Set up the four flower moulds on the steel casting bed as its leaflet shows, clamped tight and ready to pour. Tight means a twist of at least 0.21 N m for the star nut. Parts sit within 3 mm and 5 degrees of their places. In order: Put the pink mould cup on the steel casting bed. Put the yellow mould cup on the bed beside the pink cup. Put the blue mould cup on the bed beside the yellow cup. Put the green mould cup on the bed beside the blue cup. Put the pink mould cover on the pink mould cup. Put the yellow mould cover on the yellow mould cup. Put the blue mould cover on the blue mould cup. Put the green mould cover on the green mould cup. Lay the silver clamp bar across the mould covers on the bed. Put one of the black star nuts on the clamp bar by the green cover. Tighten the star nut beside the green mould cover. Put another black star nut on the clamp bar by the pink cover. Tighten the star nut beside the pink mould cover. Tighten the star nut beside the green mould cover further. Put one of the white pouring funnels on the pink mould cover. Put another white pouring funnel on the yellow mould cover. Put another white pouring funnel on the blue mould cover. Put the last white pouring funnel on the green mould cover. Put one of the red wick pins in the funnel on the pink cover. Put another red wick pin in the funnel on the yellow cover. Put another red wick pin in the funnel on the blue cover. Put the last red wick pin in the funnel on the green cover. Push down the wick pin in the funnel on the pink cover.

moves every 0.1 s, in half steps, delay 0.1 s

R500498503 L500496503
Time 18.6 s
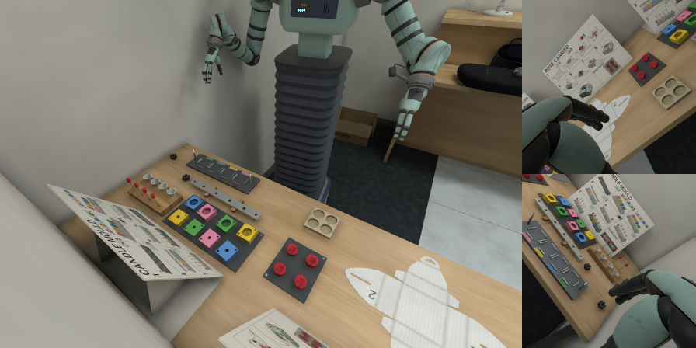C543 R447596509500600500457500410081t513490603i518589604m503590605e484597580 L600599401500600500543500590080t513510603i518411604m503411605e646580481

B502502499
B508506498
B517511496
B526516493
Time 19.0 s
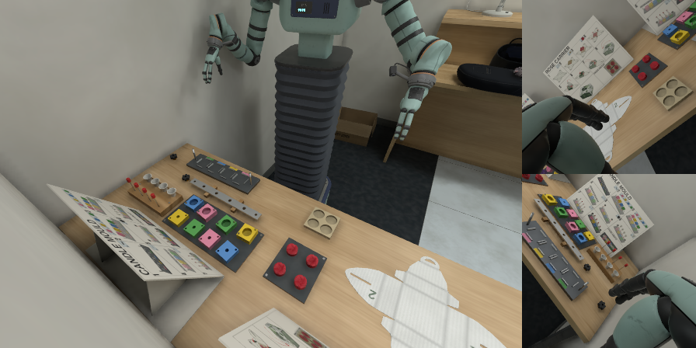C543 R447596508500600499456499410081t513490603i518589604m503590605e485597576 L599598399500600499544500590080t513510603i518411604m503411605e646580476

R501498484 L501506484 B533521491
B539526490
B546530489
B551533487
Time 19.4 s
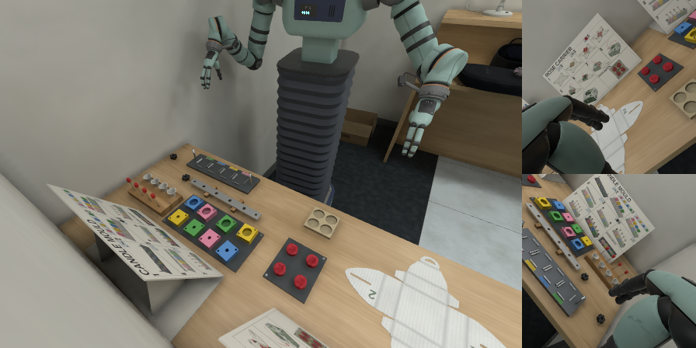C543 R448596489500600500454500411081t513490603i518589604m503590605e488597558 L597599376500600500547500589080t513510603i518411604m503411605e646580453

B554535486
B555537485
B556537485
B556536486
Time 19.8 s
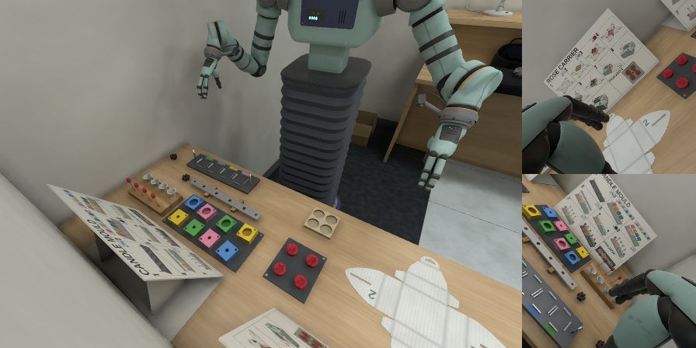C543 R450596465500600500450500414081t513490603i518589604m503590605e493597533 L594599345500600500550500586080t513510603i518411604m503411605e646580420

B554535486
B551533487
B546530488
B540527490
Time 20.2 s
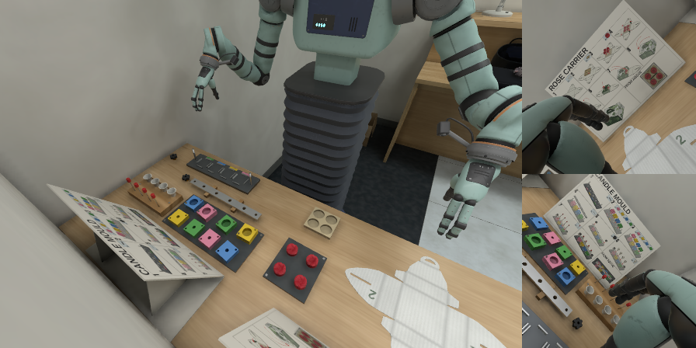C543 R450596442500600500446500416081t513490603i518589604m503590605e496597509 L589599317500600501554499584080t513510603i518411604m503411605e644580390

B534523491
B527517493
B518512495
B509506498
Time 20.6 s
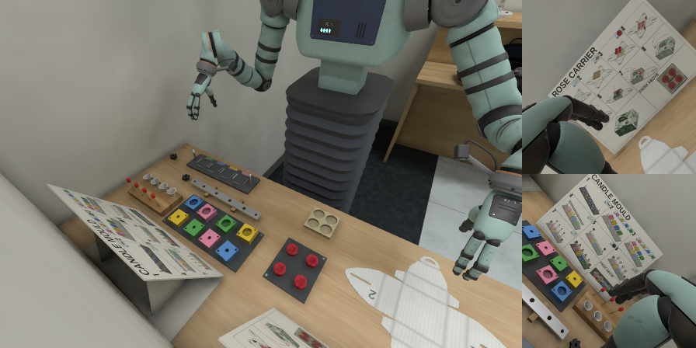C543 R450596430500600500445500417081t513490603i518589604m503590605e497597496 L586599301500600501556499583080t513510603i518411604m503411605e643580374

hold
hold
hold
hold
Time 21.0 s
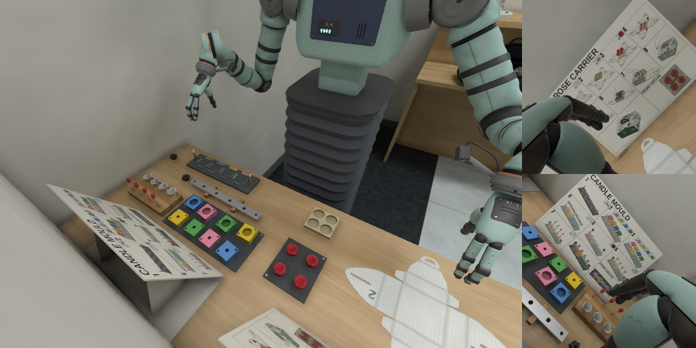C543 R450596431500600500444500417081t513490603i518589604m503590605e497597495 L586598303500600500556500583080t513510603i518411604m503411605e643580374

hold
R501498496 L501502496
R501506498e483500525 L501506498e515496496
R501520503e463502547 L501518503e527498489
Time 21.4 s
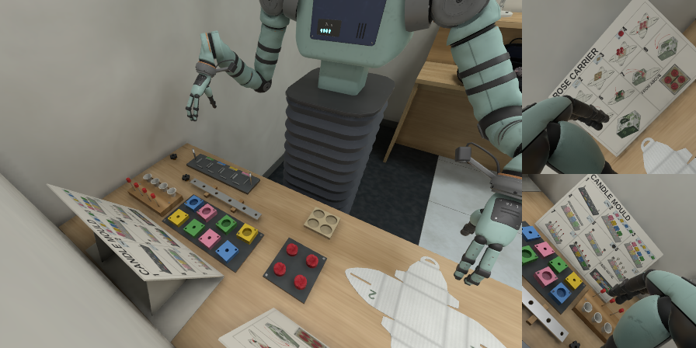C543 R450597430500600500444500417081t513490603i518589604m503590605e496596497 L586600301500600500556500583080t513510603i518411604m503411605e644579373

R500536507e456510555 L501534506e531508487
R498546506e460514552 L501544506e529516489
R501548503e464514546 L501546503e524518490
R500544500e468514536 L500542500e519518489
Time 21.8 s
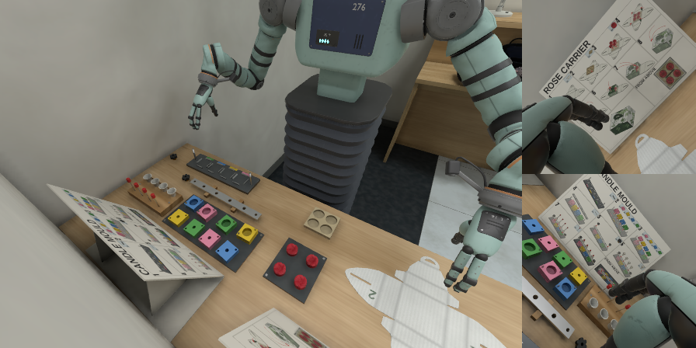C543 R450607431500600500444500417081t513490603i518589604m503590605e487599508 L586610302501600500556500583080t513510603i518411604m503411605e650582371

R500538500e469516528 L500538500e517520490
R500538500e468514526 L500538500e515520488
R500538500e465510527 L500538500e515518488
R501534503e463506526 L502534501e516514487
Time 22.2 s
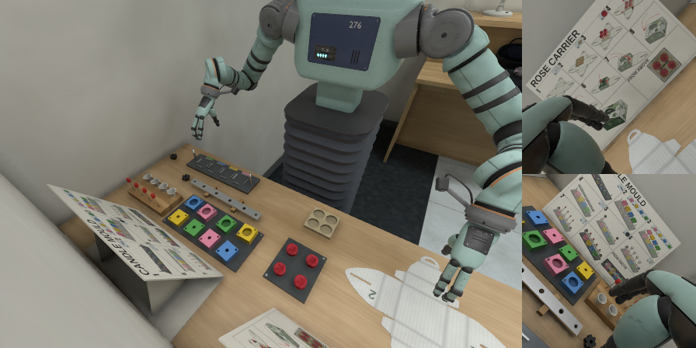C543 R450616430500600500444500417081t513490603i518589604m503590605e480602515 L586619302501600500556500583080t513510603i518411604m503411605e653587369

R501528503e458500527 L501528503e520508485
R501518503e453486526 L501516503e520498482
Re463476519 Le513486487
hold
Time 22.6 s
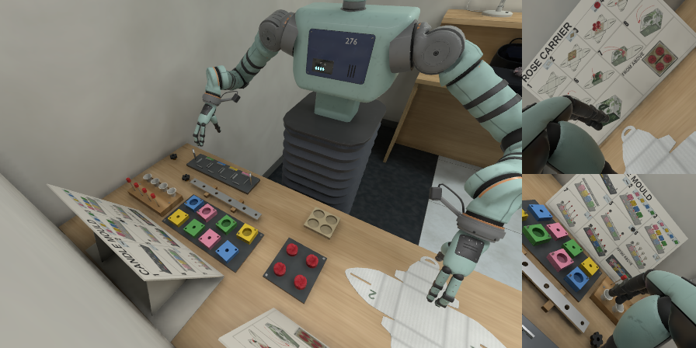C543 R450621431500600500444500417081t513490603i518589604m503590605e471600520 L586624302501600500556500583080t513510603i518411604m503411605e657587365

hold
L501498503
hold
R499500497t500501500i500499500m500499500
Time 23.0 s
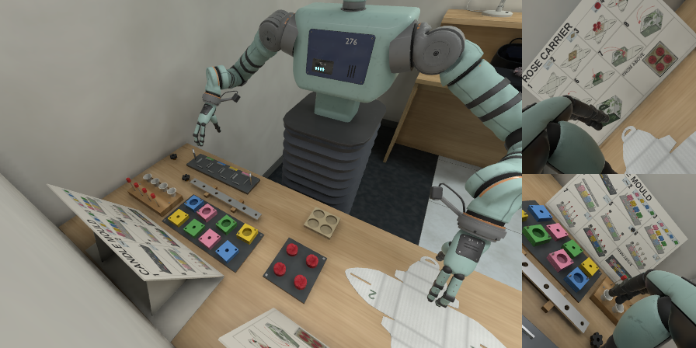C543 R450621431500600500445500417081t513490603i518589604m503590605e471599520 L586623302500600500556500583080t513510603i518411604m503411605e657586365

R499508487
R499518470500502500500i500498501m500499500
R499534448500504500500t500502501m500497500
R498546428500506500500t500504501i500496501m500496500
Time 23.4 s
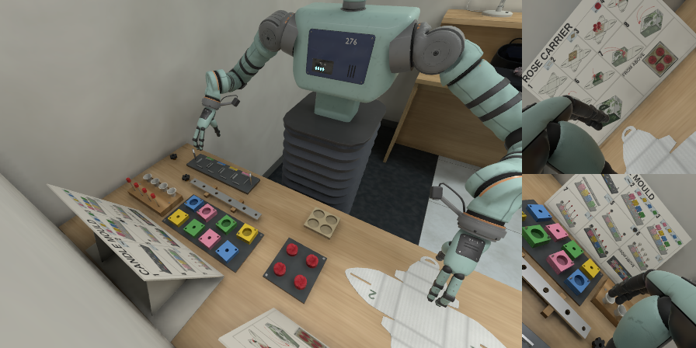C543 R449625424500600500443500418081t513491603i518587605m503588605e470603513 L586623302500600500556500583080t513510603i518411604m503411605e657586365

R498552417500506500500t500505501i500497501m500499500
R497556411499506502500t500512502i500494501m500498500
R498556410499508502500t500504500i500497500m500496500
R498556410497508501500t500504500i500497500m500495500
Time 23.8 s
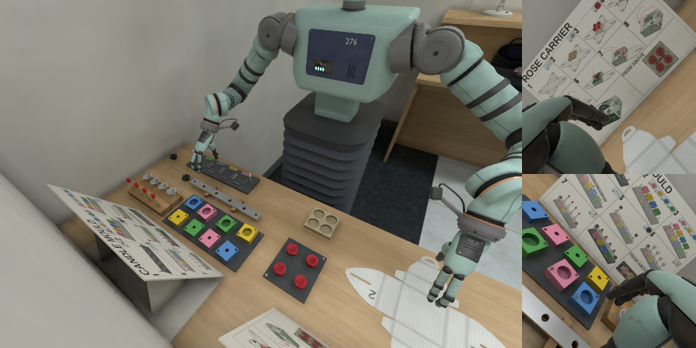C543 R449638405500600501439501421070t513500605i518581606m503585605e471611494 L586624302501600500556500583080t513510603i518411604m503411605e657586365

R498556410497506501500t500501499i500498499m500495500
R498556414499506502500t500503499i500497499m500495500
R499552420499506502500t500503500i500497500m500495500
R498544431497506501500t500503500i500495500m500495500
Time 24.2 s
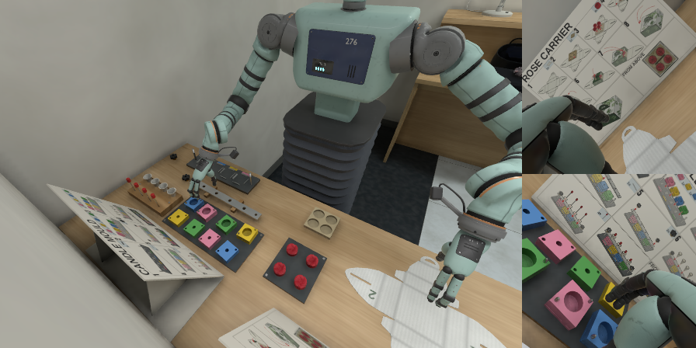C543 R448651385500600501435501424063t513502604i518578605m504578605e473614476 L586624302500600500556500583080t513510603i518411604m503411605e657586365

R498528453t500506500m500499500
R500514476t500516500i500490500m500496500
R500504493t500501500i500499500m500499500
Rt500496500m500498500
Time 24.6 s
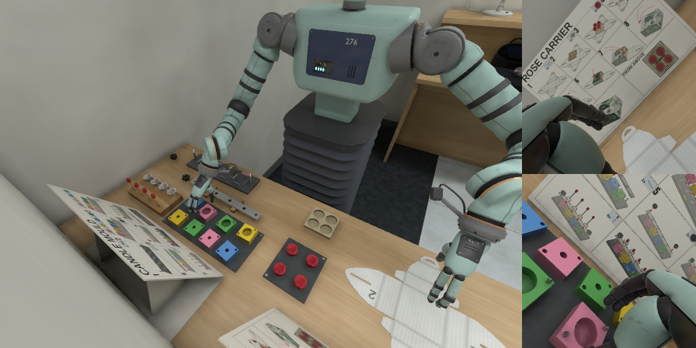C543 R448655378500600500434500425048t513512605i518570606m504575605e474614469 L586624302500600500556500583080t513510603i518411604m503411605e657586365

hold
hold
Ri500501500
hold
hold
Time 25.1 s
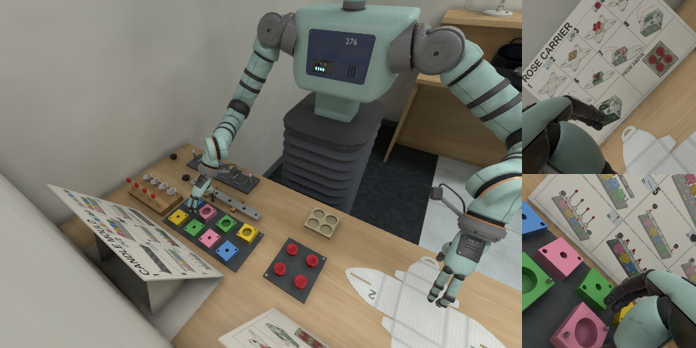C543 R448655378500600500434500425057t513505605i518574605m504574605e474614469 L586624302500600500556500583080t513510603i518411604m503411605e657586365

hold
R499504504
R501512503
R501524503
R501530503
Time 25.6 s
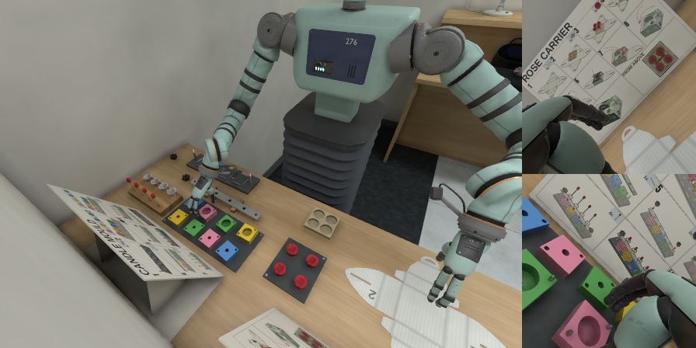C543 R448658378500600500434500425057t513505605i518574605m504574605e475615470 L586624302500600500556500583080t513510603i518411604m503411605e657586365

R501526503
R499516502
R499508502
R501500503
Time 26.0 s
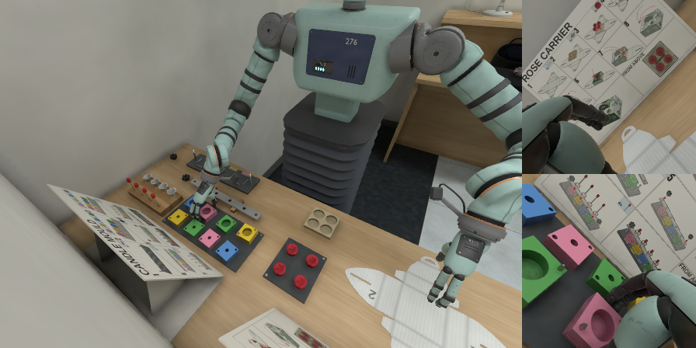C543 R448663378500600500434500425057t513505605i518574605m504574605e475615469 L586624302500600500556500583080t513510603i518411604m503411605e657586365

hold
Rt500502500i500498500m500497500
Rt500505500i500496500m500495500
Ri500496500m500495500
Rt500504500i500496500m500495500
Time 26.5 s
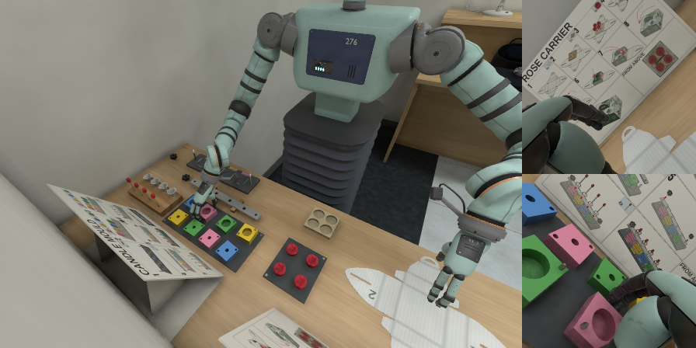C543 R448663378500600500434500425051t513507605i518571605m504571605e475615469 L586624302500600500556500583080t513510603i518411604m503411605e657586365

Rt499500500i500499500m500499500
Rt500512499i500493499m500496499
Rt501525495i500485498m500493498
Rt503534491i499479496m500489498
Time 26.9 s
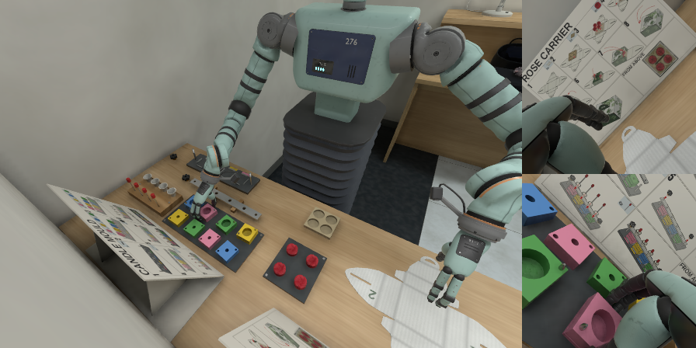C543 R448663378500600500434500425046t513510605i518568605m504569605e475615469 L586624302500600500556500583080t513510603i518411604m503411605e657586365

R499496502t503531492
R499486502t503529493m500488498
R502472504t502523495i500484498m500490498
R507454514t501517497i500488499m500492499
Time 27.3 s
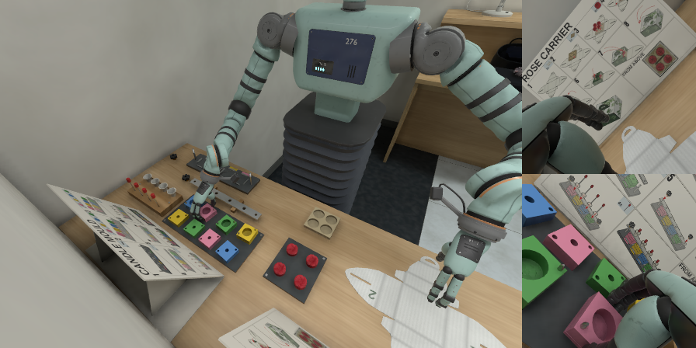C543 R448661378500600500434500425044t513511605i517568605m503568605e475615470 L586624302500600500556500583080t513510603i518411604m503411605e657586365

R516446530500498500500t500513498i501491499m500494499
R532464553500496500500t500510499i500493500m500496500
R546486575501494498500t500507500i500495500e514508575
R554500587501492498500t500507500i500496500m500497500
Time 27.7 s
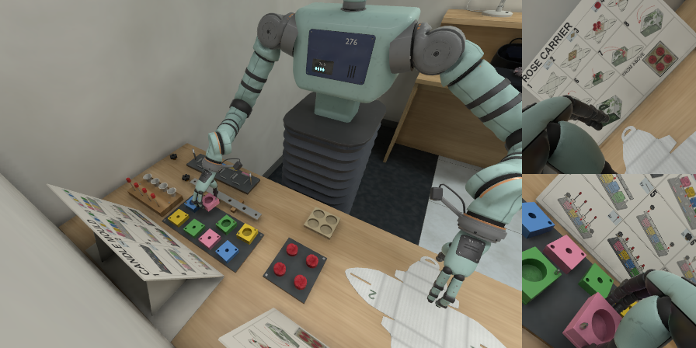C543 R453653386500600500436500423046t513510605i518568605m503568606e477617481 L586624302500600500556500583080t513510603i518411604m503411605e657586365

R556508591500490500500t500510499i500494499m500496499
R556512591500490500500t500516498i500491499m501494499
R556512589501492498500t501522496i500487498m501492498
R552510584503492499500
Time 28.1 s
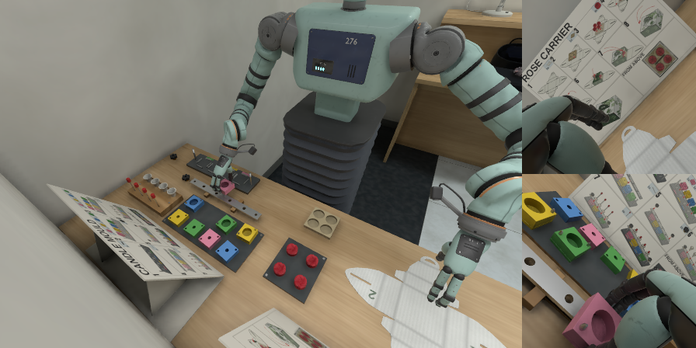C543 R465655406500600499441499419045t513510605i518568605m504568606e484616502 L586624302500600500556500583080t513510603i518411604m503411605e657586365

R547508573501492498500t501521496e519480576
R535506552t501518497i499489499m500493499e512482554
R518502534501498498500t501516498i499490499m500494499
R508500517t501514498i499492499
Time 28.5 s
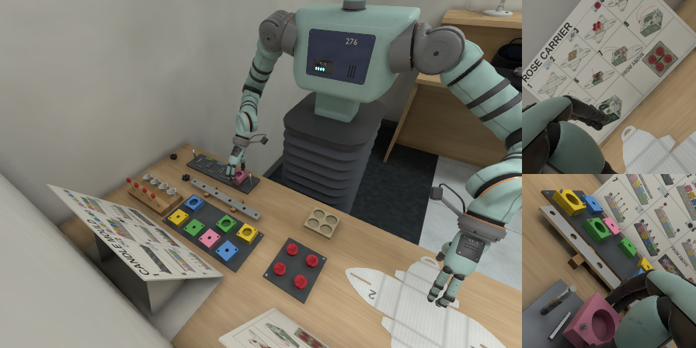C543 R474657419500600500445500417045t513511605i518568605m504568606e487612514 L586624302500600500556500583080t513510603i518411604m503411605e657586365

Rt501513498i500492499
Rm500495499
hold
Rt501515498m500494499
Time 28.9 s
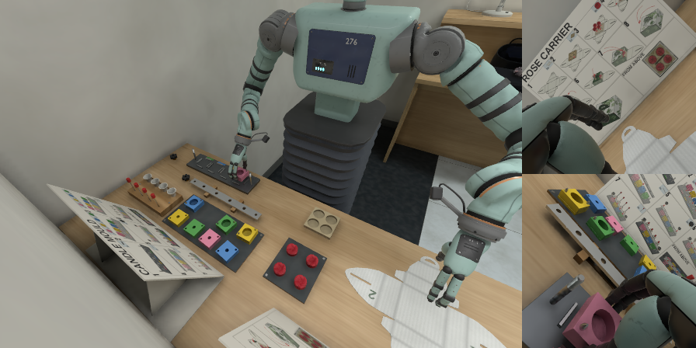C543 R475657420500600500445501417045t513510604i518568605m504568606e488612514 L586624302500600500556500583080t513510603i518411604m503411605e657586365

R500504500501498503500i500491499
R500512500499496504500
R500514500
R499512502
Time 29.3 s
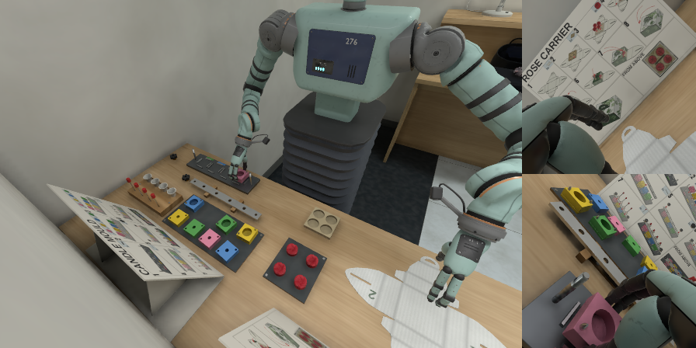C543 R475659420498600500446499416045t513510604i518568605m504568606e488612514 L586624302500600500556500583080t513510603i518411604m503411605e657586365

R499510502
R499508502
R501504503
hold
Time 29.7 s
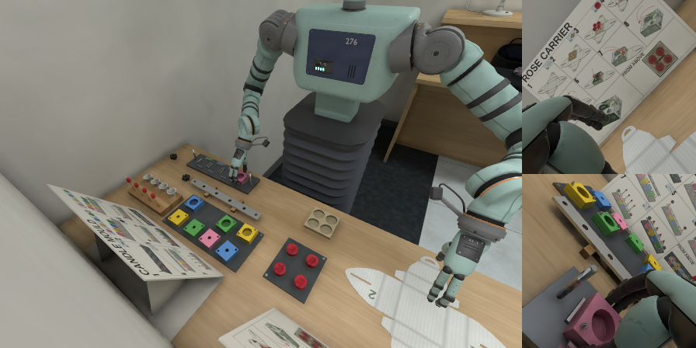C543 R474661420499600500446499416045t513510604i518568605m504568606e488612514 L586624302500600500556500583080t513510603i518411604m503411605e657586365

hold
Rt501511499i499493499m500496499
Rt500504500i500498500m500498500
Rt500499500i500501500m500501500
Rt500499500i500501500m500501500
Rt500498500i500502500m500502500
Rt500498500i500502500m500502500
Rt500495500i500505500m500505500
Rt500496500i500504500m500505500
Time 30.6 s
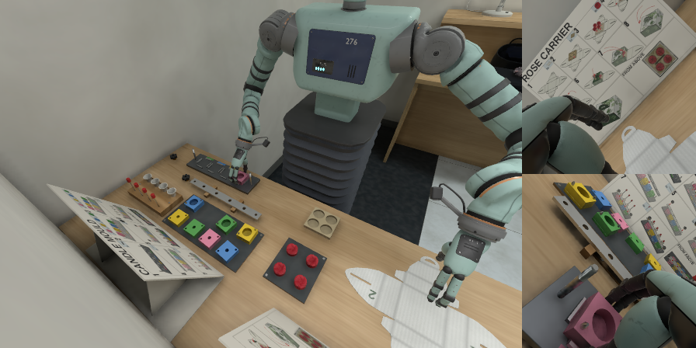C543 R475662420498600500446499416052t513507604i518572605m504571605e488612514 L586624302500600500556500583080t513510603i518411604m503411605e657586365

Ri500502500m500505500
Rm500501500
R500496500
R500486500
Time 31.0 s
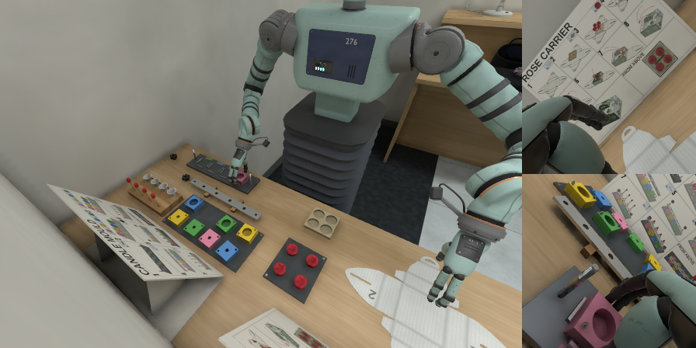C543 R474662420499600500446499416058t513504604i518574605m504575605e488612514 L586624302500600500556500583080t513510603i518411604m503411605e657586365

R500472500
R499452497
R501438488
R506448463
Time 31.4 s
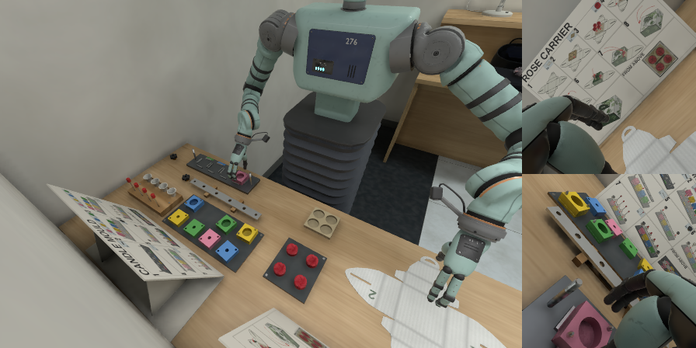C543 R475652419499600500446499416058t513504604i518574605m504575605e487613513 L586624302500600500556500583080t513510603i518411604m503411605e657586365

R509470436
R513490417
R513502405e498526402
R516508402
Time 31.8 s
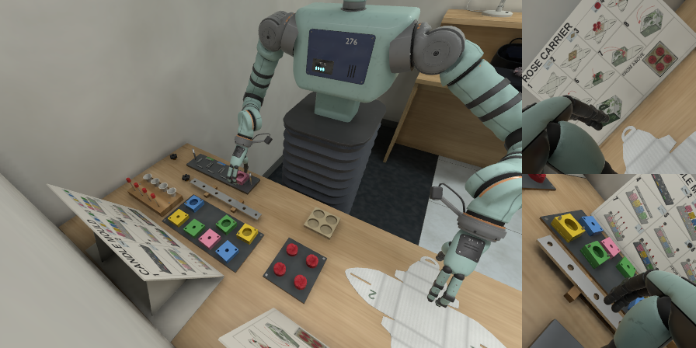C543 R477650402499600501446500416058t513504604i518574605m504575605e488619494 L586624302500600500556500583080t513510603i518411604m503411605e657586365

R515508404
R515508404498498499500
R515508404
R515508404
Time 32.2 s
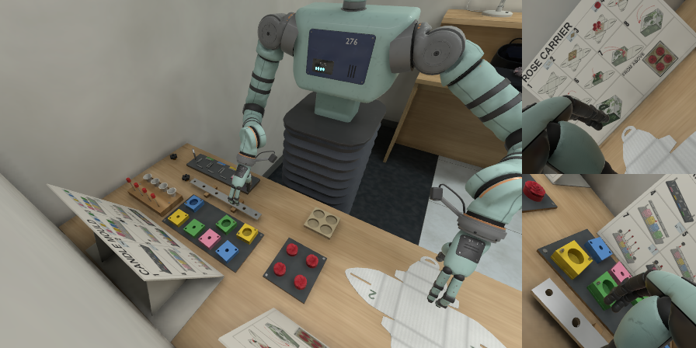C543 R481652380499600501447500415058t513504604i518574605m504575605e489621473 L586624302500600500556500583080t513510603i518411604m503411605e657586365

R515508406498500499500e487480409
R512508414t500501500e466468414
R509506426e463464427
R506502448e474470446
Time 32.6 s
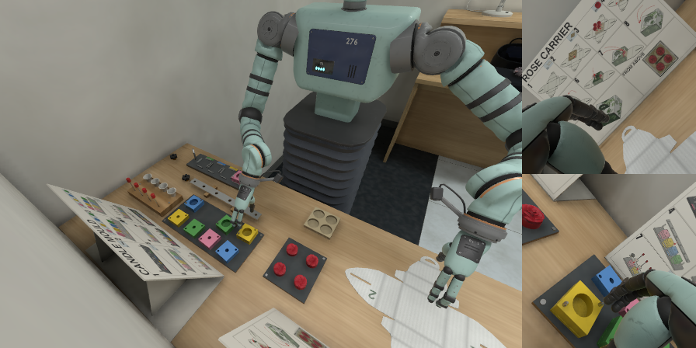C543 R484655360499600501447501415057t513504604i518574605m504575605e484615453 L586624302500600500556500583080t513510603i518411604m503411605e657586365

R503500471e484480467
R501498488
hold
hold
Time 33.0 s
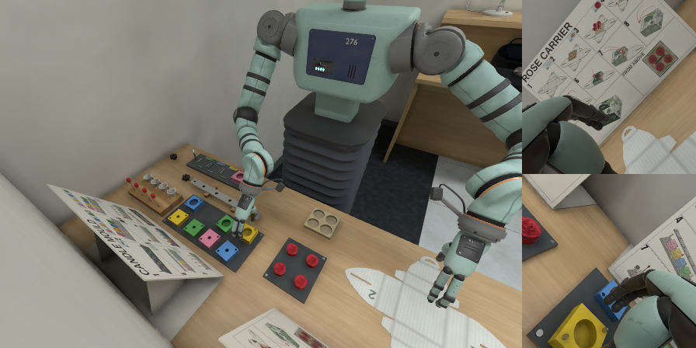C543 R484655356500600500447500415057t513505604i518574605m504575605e482612449 L586624302500600500556500583080t513510603i518411604m503411605e657586365

hold
R499506502
R499516502
R499524504
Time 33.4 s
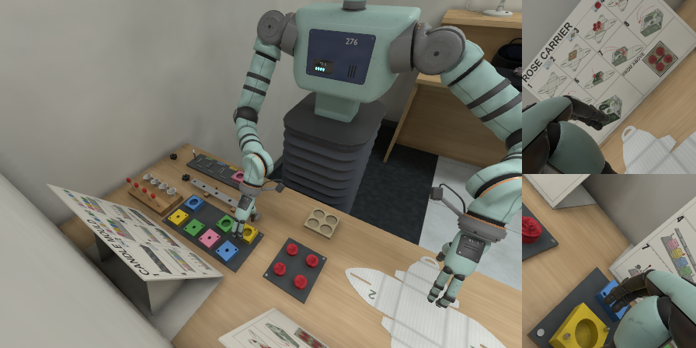C543 R484657356500600500447500415057t513505604i518574605m504575605e482612449 L586624302500600500556500583080t513510603i518411604m503411605e657586365

R499528504
R499524504
R501516503498498499500
R501508503
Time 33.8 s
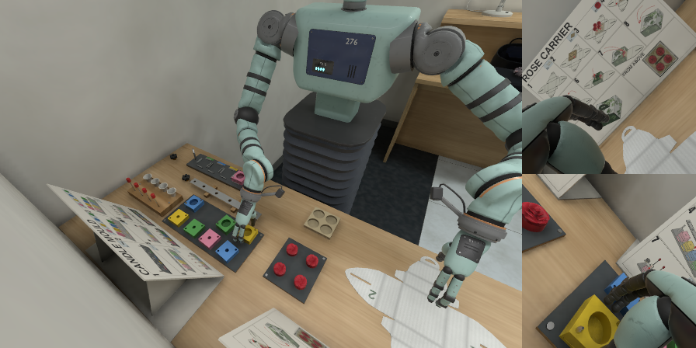C543 R484662356500600500448500415057t513505604i518574605m504575605e483613449 L586624302500600500556500583080t513510603i518411604m503411605e657586365

R498500503500500500500
hold
R501498503t500503500i500497500m500497500
Rt500505500i500495500m500495500
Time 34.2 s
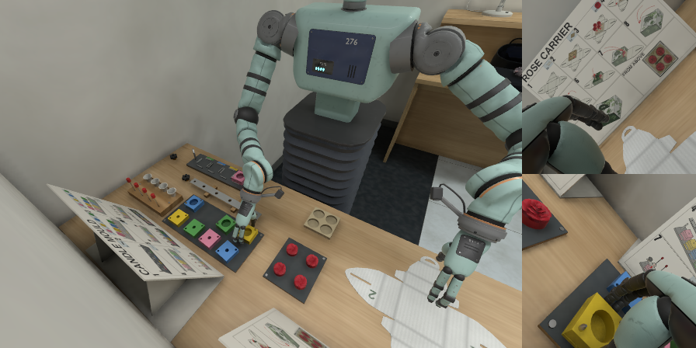C543 R484663356500600500448500415056t513505604i518573605m504574605e483613449 L586624302500600500556500583080t513510603i518411604m503411605e657586365

Rt500505500i500495500m500495500
Rt500505500i500495500m500495500
Rt500504500i500497500m500499500
Rt501516498i500490499m500495499
Rt502529494i499482497m500491498
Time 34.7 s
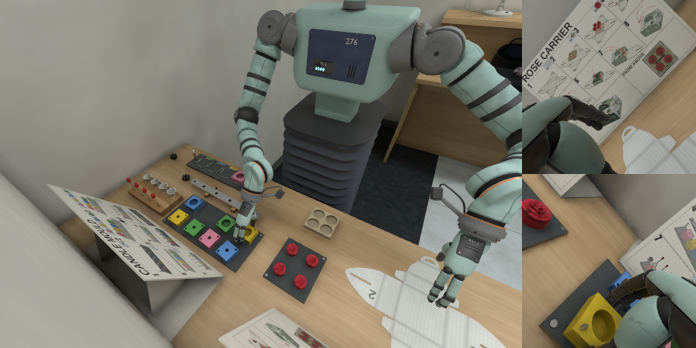C543 R484663356500600500448500415046t513510604i518569605m504569605e483613449 L586624302500600500556500583080t513510603i518411604m503411605e657586365

Rt503534491i499478495m500489497
R499494502t502529493i499480496m500490498
R499484502t502527494m500489498
R499470504t501522496i500484498m500491499
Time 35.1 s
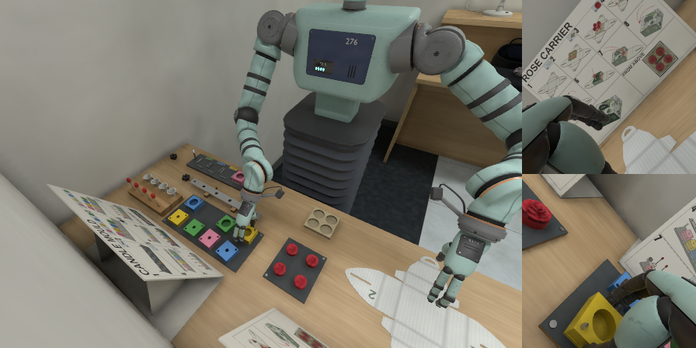C543 R484662356500600500448500415044t513511605i517568605m503568605e483613449 L586624302500600500556500583080t513510603i518411604m503411605e657586365

R497450515t501517497i500488499m500494499
R491438530t500513498i500491499m500495499e484502523
R481450560t500509499i500493499m500496499
R472470585t500507499i500495499m500497499
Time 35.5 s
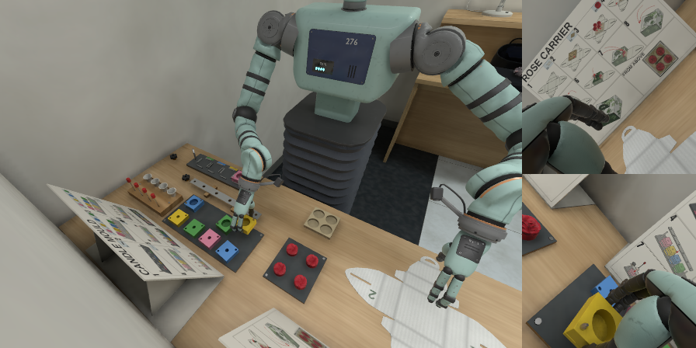C543 R482651363500600500448500415045t513510604i518568605m503568605e480614456 L586624302500600500556500583080t513510603i518411604m503411605e657586365

R467482599500502500500t500508499i500494499
R467488603t500513499i500492500m500496500
R468492604t501519497i500489499m500494499
R465492605t501521497i500487499m500493499e475488601
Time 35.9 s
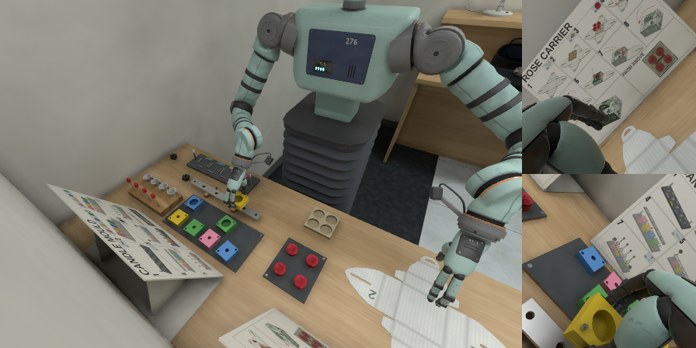C543 R475649384500600499447499415045t512510604i518568605m503569605e476616478 L586624302500600500556500583080t513510603i518411604m503411605e657586365

R467490603t501520497e473478600
R467490603503502499500t501519497e479470602
R467492606t501517497i499488498e483462604
R468492604t501516498i499489499m500494499e484452605
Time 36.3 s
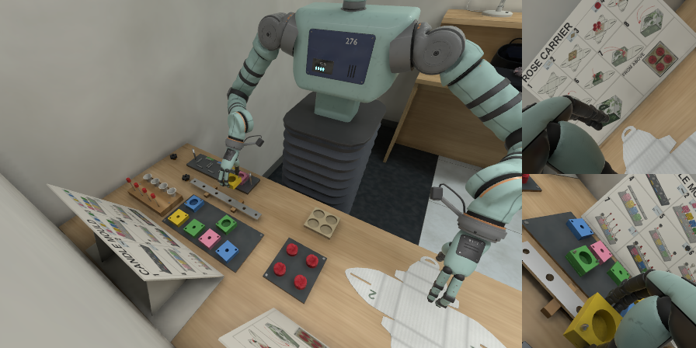C543 R468647407500600500446500416045t512511604i518568606m503568605e471609500 L586624302500600500556500583080t513510603i518411604m503411605e657586365

R469496602500502500500t501515498i499490499e488444603
R469504595t501514498i500491499m500495499e497442594
R477526574
R486546549t501515498
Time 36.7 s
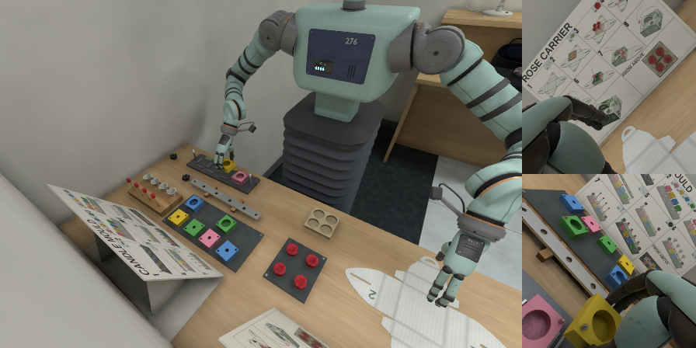C543 R462649426500600499446500416045t512510604i518568606m503568605e470598520 L586624302500600500556500583080t513510603i518411604m503411605e657586365

R493546524
R497532508
R499514502 L500498500
hold
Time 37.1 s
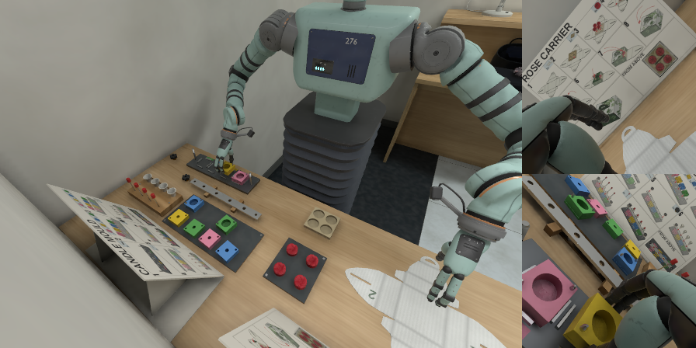C543 R460657429500600500446500416045t512510604i518568606m503568605e472598522 L586624302500600500556500583080t513510603i518411604m503411605e657586365

R502498501
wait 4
R500496500
hold
hold
hold
R502504501
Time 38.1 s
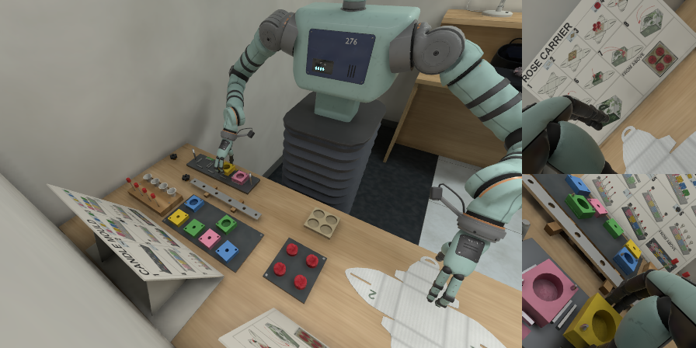C543 R461657429500600500446500416045t512510604i518568606m503568605e472599522 L586624302500600500556500583080t513510603i518411604m503411605e657586365

R502512501498502499500
R501514503
R501512503498500499500
R499510502
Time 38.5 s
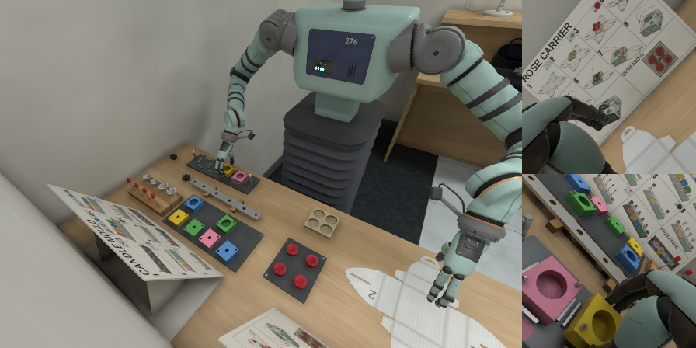C543 R461660429501600499445500417045t512510604i518568606m503568605e474600522 L586624302500600500556500583080t513510603i518411604m503411605e657586365

R500508500
R502504501
hold
hold
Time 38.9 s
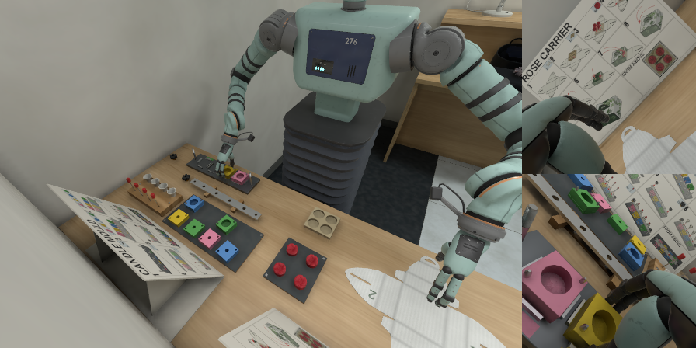C543 R461662429501600499445499416045t512510604i518568606m503568605e474600521 L586624302500600500556500583080t513510603i518411604m503411605e657586365

hold
Rt501508500i500495500m500497500
Rt500499500i500499500m500499500
Ri500501500m500501500
Rt500499500i500502500m500502500
Rt500498500i500502500m500503500
Rt500497500i500503500m500503500
Rt500496500i500504500m500506500
Rm500506500
Rm500503500
